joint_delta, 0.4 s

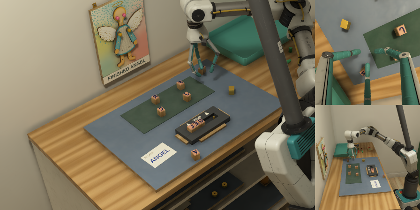R joints 145 45 -105 99 117 -102 25, 648 -256 86, -11 -5 -99, 88 45 -12, 43, tips 0 -28 199, 24 14 199, -24 14 199. Torso joints 102. Base. Camera -431 1084 1279, 56 -55 -62, -75 -66 -9

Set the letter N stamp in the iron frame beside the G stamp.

R477508471392460507518499t500500500i500500500m500500500 T498 B500500500
